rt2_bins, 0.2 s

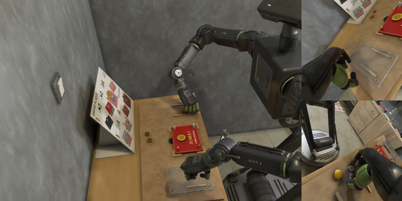R 373 -205 17, 1 0 -100, -49 87 0, 16, tips 17 25 106, 17 69 108, 7 44 74, -10 40 66, -21 39 60. L 440 293 107, 0 -1 -100, -91 42 0, 17, tips 17 -24 107, 17 -69 107, 6 -44 74, -10 -40 66, -22 -39 59. Base. Camera 550 970 992, 2 -80 -59, -99 6 -11

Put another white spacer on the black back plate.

0 129 128 124 129 128 127 211 128 128 128 128 128 128 128 128 128 128 128 128 128 128 128 128 128 128 128 128 128 209 128 128 128 128 128 128 128 128 128 128 128 128 128 128 128 128 128 128
